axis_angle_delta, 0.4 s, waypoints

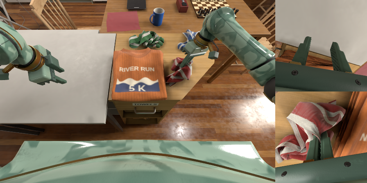R 526 -231 862, -11 24 -96, -43 86 26, 2. L 407 304 935, 27 1 -96, 91 32 25, 40. Base. Head 0 63. Camera 150 0 1302, 45 0 -89, 0 -100 0

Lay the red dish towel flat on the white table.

right position: 0.0 -0.3 7.5; rotation: -0.28 -0.52 -0.80 8.5; gripper: 0.0
base: 0.0 0.0 0.0
